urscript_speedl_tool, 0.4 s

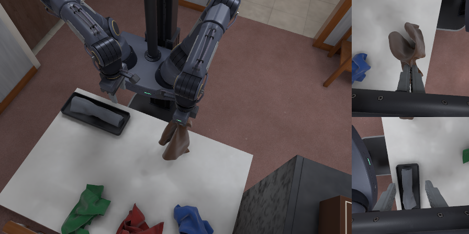R -178 792 518, 0 100 0, -36 0 -93, 55. L 63 827 424, 0 100 0, 36 0 93, 2. Base. Camera 1940, 4 88 47, 100 -5 0

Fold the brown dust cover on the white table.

speedl(in_tool([0.000, 0.001, -0.099, 0.00, 0.00, 0.00]), a=5) # right
rq_move(127) # right
speedl(in_tool([-0.001, 0.001, -0.097, 0.00, 0.00, 0.00]), a=5) # left
rq_move(255) # left
set_base([0.000, 0.000, 0.000])
